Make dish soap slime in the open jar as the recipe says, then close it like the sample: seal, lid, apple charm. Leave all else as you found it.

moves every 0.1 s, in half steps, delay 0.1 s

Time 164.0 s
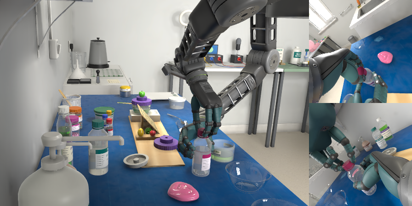C514 R535585463522530407403495475044t517516624i522575625m505575625r488572621e609532565 L537572462500600500449500586026t515471624i524431625m507429625r490460563e537483408

Li499507499r500500497
Rt494534490 Lr500500497
hold
Lt501484495i499509498m499508498r500499498
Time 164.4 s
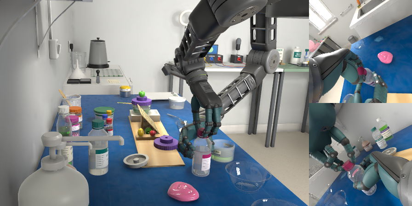C514 R535585463522530407403495475044t516516624i522575625m505575625r488572621e609532565 L537572462500600500449500586026t515471624i524431626m507429625r490460559e537483408

Lt503471489i498516495m499514495
Lt505461481i497522492m499520492r500499499
Lt505461480r500499499
Lt505461480m500520492
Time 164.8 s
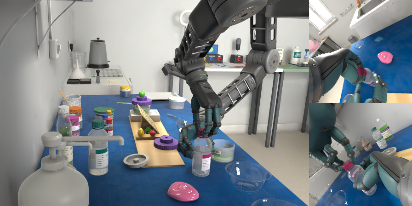C514 R536585463522530407403495475044t516516624i522575625m505575625r488572621e609532565 L537572462500600500449500586023t515469624i524432625m506430625r490459557e537483408

Lr500499499
L501500502500498500500i497522493
L501500502500486500500
L502500500500474500500
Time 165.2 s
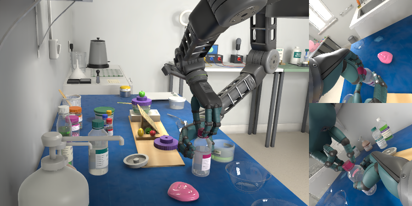C514 R536585463522530407403495475044t516516624i522575626m505575625r488572621e609532565 L537572462500600500448500586023t516469624i524432625m507429625r490457556e537484408

L502500500500468500500
L502500500500468500500
L501500502502466500500
L501500502502466500500e506502485
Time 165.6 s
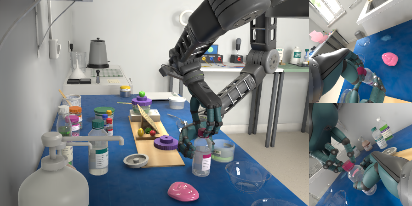C514 R536585463523530407403495475044t516516624i522575626m505575625r488572621e609532565 L537572462500600499433500574023t512469624i525433625m507429625r490457556e538485406

L501500502502466500500t511461480m498522491
L501500502502470500500
R500510502 L501500502502480499500t515461481i496519493
hold
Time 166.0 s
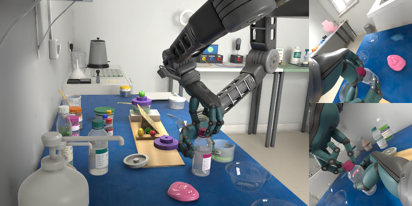C514 R536585463523530407403495474044t515516624i522574626m505574625r488572621e609531565 L537572462499600499417500556022t507468623i525435625m507429625r490457556e540486403

Lt518461480
hold
L501500504500496500500t519460479m498523490
L501500504500490500500
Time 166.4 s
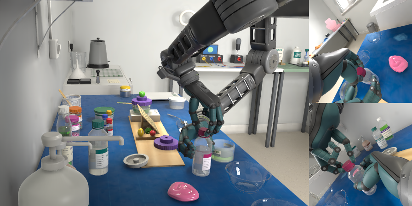C514 R536585463523530407404495474044t515516624i522574626m505574625r488572621e609531565 L537572462500600499416500555022t507469623i525435625m507429625r490457556e540486403

L501500504501484502500t520460479i496519492
L501500502501480502500
L501500502502480500500t521460478
L501500504502484500500
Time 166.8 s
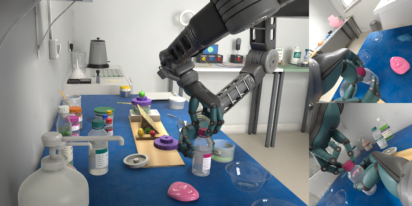C514 R536585463524530408404495474044t515516624i522575626m505575625r488572621e608531565 L537572462500600499411500546022t508469623i525435625m508429625r490457556e541487401

Lt522459478
hold
hold
L498500500500498500500t508460479i495524491m498519492
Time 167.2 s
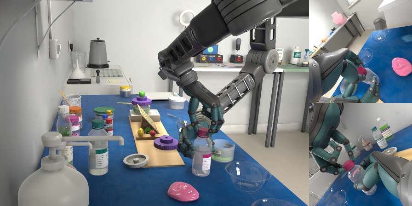C514 R535585463523530407403495474044t515516624i522575626m505575625r488572621e608532565 L537572463500600500409500542021t527468624i525432625m506433624r490457556e541487401

Lt497464482i496525491m499515494
L495498497t491472488i498520494m500509496
Lt489478491i500517495m502506497
Lt487481493i501515496m502504498
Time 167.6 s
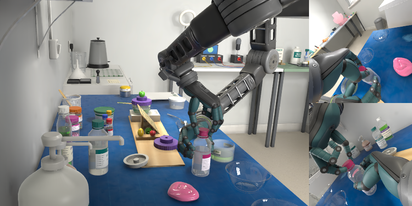C514 R535585463523530407403495475044t515516624i522575626m505575625r488572621e609532565 L537572463500600500409500541018t532466623i521431625m504436624r490457556e541488401

Lt486483494i500514496m502504498
Rt497535490i499480495r501496500 L498500500500492500500t488483495i500513497
L500500500500474500500t492484495i499513497m501506498
L500500500502454500500t495484495
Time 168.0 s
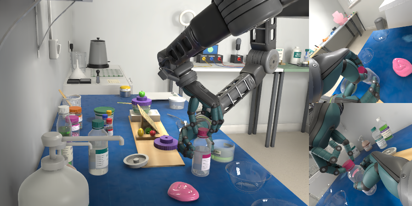C514 R535585463522530407403495475044t516516624i522575626m505575625r488572621e609531565 L537572462500600499407500537024t520470624i524431625m506431625r490457556e542488399

L502500500502440500500i498510498
L501500502500432500500t500484495e525506454
L500500502500428500500
L500500502502426500500t501485495
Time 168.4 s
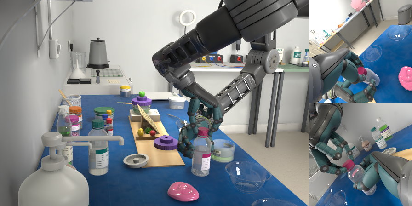C514 R535585463522530407403495475044t516516624i522575626m505575625r489572622e609532565 L537572462500600499400500494025t516470624i524432626m506430625r490457556e547490390

L500500500502426500500m500508498
L500500500500428500500i498509498e539502447
L498500501500428500500m500507498
L498500501502428500500
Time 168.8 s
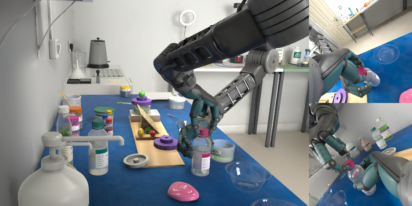C514 R535585463522530407403495475044t516516624i522575626m505575625r489572622e609532565 L537572462500600499417500444025t516471624i524432626m507430625r490457556e555491379

Rr500495499 L500500500502428500500e545494449
L498500500502428500500
L498500501500426502500
L498500501500426502500
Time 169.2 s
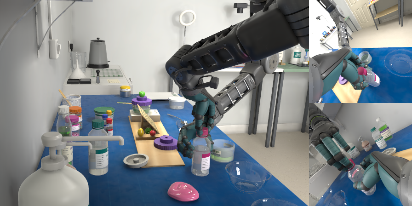C514 R535585463522530407403495475044t516516624i522575626m505575625r488572622e609532565 L537572462501600499457500410025t516471624i524432626m507430625r490457556e565490369

L498500500501428502500
L498500500501428502500
L498500500501428502500
L498500500500428502500
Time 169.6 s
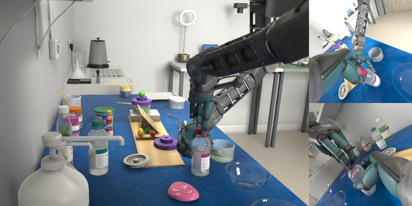C514 R535585463522530407403495475044t517517624i522576626m505575625r488572622e609532565 L537572462501600500502500400025t516471624i524432626m507430625r490457556e572490364

L498502500500426502500
Rt495533490 L496502499500426502500
L496502499500426502500
L495502497500426502500
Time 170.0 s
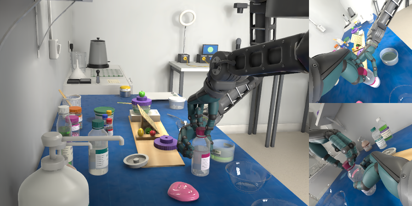C514 R535585463522530407403495475044t517517624i522576626m505575625r488572622e609532565 L537571463501600500557500418025t516471624i524433626m507430625r490457556e587499363

L497502497500426502500
L497502497498426501500
L497502497498426501500
L497502497498426501500e525556551
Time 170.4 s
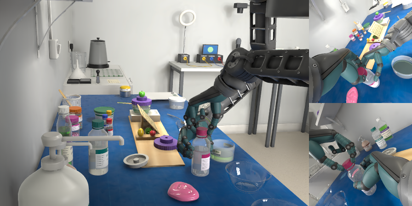C514 R535585463522530407403495475044t517517624i522576626m505575625r488572622e609532565 L537571463502600502591499458025t516472624i524433625m507431625r490457556e597511370

L497502497498426501500
L495502497496424501500
L499502498496424501500
Rt494533491 L499502496496426501500e513548577
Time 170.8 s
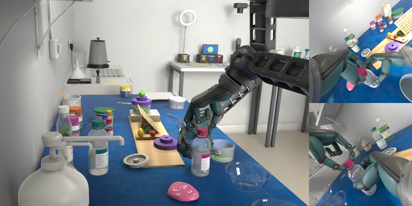C514 R535585463522530407403495475044t517517624i522576626m505575625r488572622e609532565 L537571463501600502600499510025t516472624i524434625m507431625r490457556e601522383

L499502496496426501500t500483496i499506498m499505499
L499502496496426499500
L500502498498426500500
L501502496498432500500
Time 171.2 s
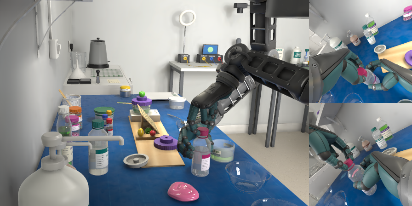C514 R535585463522530407403495475044t516517624i522576626m505575625r488572621e609532565 L537571463500600502581499558025t514473625i524434625m506431625r490457556e604530400

L501502496496442499500e513520575
L501502496496460499500e517514559
hold
hold
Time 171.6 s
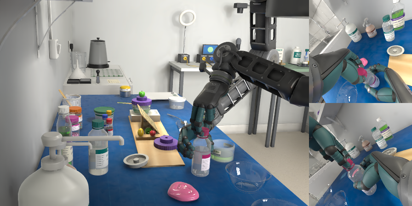C514 R535585463522530407403495475044t516517624i522576626m505575625r488572621e609532564 L537571463500600502556499583025t514473625i524434625m506431625r490457556e606533411

hold
R503508505502500499500 L503500497e507502506
R501508504503500497500 L502496499e514504511
R501508506503500495500 L500494498e513502513
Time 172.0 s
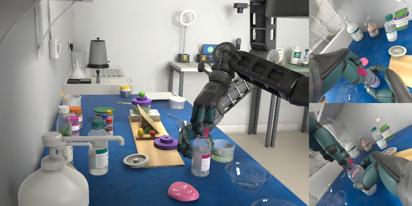C514 R535585463523531408403496475044t516517624i522576626m505575625r488573621e608532565 L537571463500600501556499583025t514473625i524434625m506431625r490457556e608534413

R501506506503500495500 L501492496e512502511
Le508502508
Lt502483495
hold
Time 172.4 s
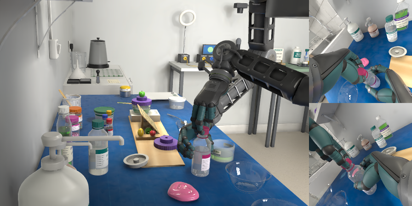C514 R535585463523531408403499475044t515517624i522576626m505575625r488573622e607532567 L537569463499600501556499583025t515473625i524434625m506431625r490457556e610534414

hold
L502484499
L504470499
L512464494
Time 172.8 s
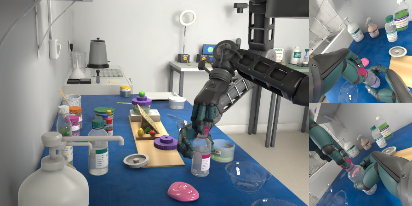C514 R535585463523531408403499475044t514516624i522575626m505575625r488573622e607532567 L537567462499600501555500583025t516472625i524433625m506431625r490457556e609534414

L524470493
L540474489e536498496
R501504504 L548476487e555498501
R503486507t498534490 L546480486e555496503
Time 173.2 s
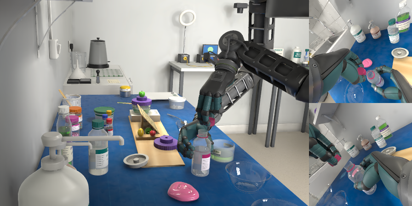C514 R535585463524531408403499475044t514516624i522575626m505575625r488573622e607531567 L542561460500600501556500583025t515471624i524433625m506430626r490457556e616534414

R503462513503500503500 L536484488e543496500
R507434530510500511500 L520490494e525496500
R514420553516498520500t504534491
R525426578522498530500
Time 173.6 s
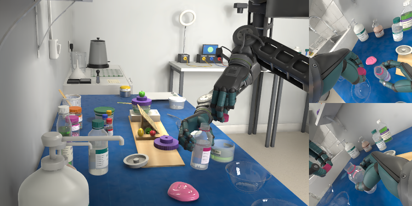C514 R537576467522537410403495475044t509516624i522574625m505575625r488574622e605526583 L549558458500600500556500583025t515471624i524433625m506430626r490457556e622533413

R532444592525496535500t506535491i498482495
R536478591526496537500
R535510586527496535500t506535491
R534540576525496533500
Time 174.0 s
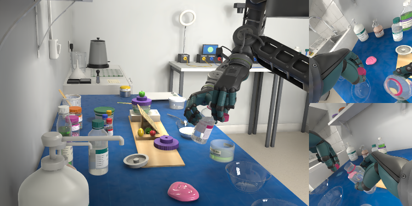C514 R543568487512558419407477470044t512516624i521574625m505575625r488573622e614514599 L548558459500600501556500583025t515471624i524433625m506430626r490457556e622533413

R527560568525496533500 Lt500484495m501507497
R517556549527498535500
R506538528530498538500
R499520512532500540500t505535490m500490497
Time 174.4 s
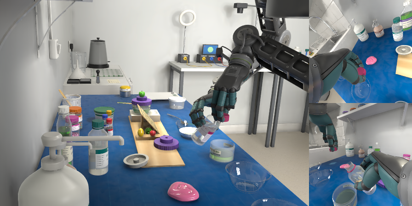C514 R547579500497573432416461463044t513516624i521574625m504575625r488573622e633512588 L549558458500600500556500583025t514471624i524433625m507430625r490457556e622533414

R497510505532500538500
R500504500527500533500
R498500500521498525500
R498500500511500513500
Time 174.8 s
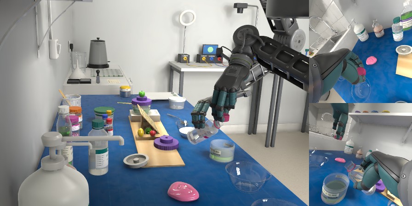C514 R546582502478582447426451454044t516516624i520575625m504575625r488572622e640512580 L549558458500600500556500583025t514471624i524433625m507430625r490457556e622533414

R498498500505500505500
R500498500
hold
Rt501535490i500480495r500495499
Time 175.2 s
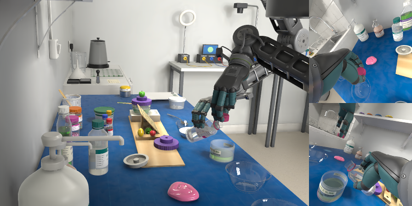C514 R546582502473583452429449451044t516516624i520575625m504575625r488572622e642512578 L549558458500600500556500583025t514471624i524433625m507430625r490457556e622533414

R500498500503500503500
R500496498508500508500 Lt502484496
R499494498513500515500
R499492496516500520500
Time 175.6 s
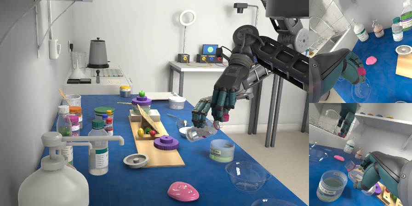C514 R546582502471584454430449450044t516516624i521575625m504575625r488571622e643511577 L549558458500600500556500583025t514471624i524433625m507430625r490457556e622533413

R499492496518500521500t502538489i500478495m500488497e525492465
R499492496518502521500e521492472
R499494498516502518500e516494475
R500496498513500515500e514494476
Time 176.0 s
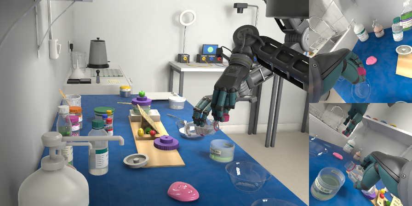C514 R545580502457584466439445443044t516516624i522575626m504574625r488571622e648510569 L549558458500600500556500583025t514471624i524433625m507430625r490457556e622533414

R500496498508500510500
R500498500 Lt503484495
hold
hold
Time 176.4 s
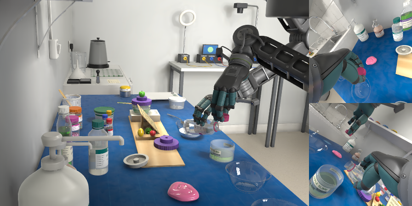C514 R544579501452583470442445441044t516516624i522575626m504574625r488571622e650509566 L549558458500600500556500583025t515471624i524432625m507430625r490457556e622533413

hold
hold
hold
hold
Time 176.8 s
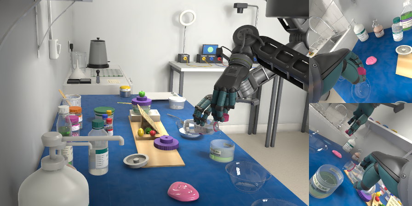C514 R544579501452583470442445441044t516516624i522575626m504574625r488571622e650509566 L549558458500600500556500583025t516471624i524432625m507430625r490457556e622533413

hold
hold
hold
hold
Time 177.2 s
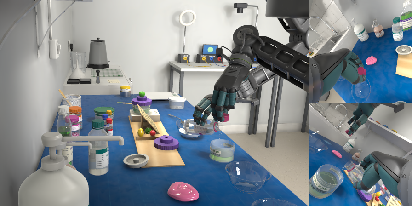C514 R544579502452583470442445441044t516516624i522575626m504574625r488571622e650509566 L549558458500600500556500583025t516471624i524432625m507430625r490457556e622533413

hold
hold
hold
R500498500501500502500
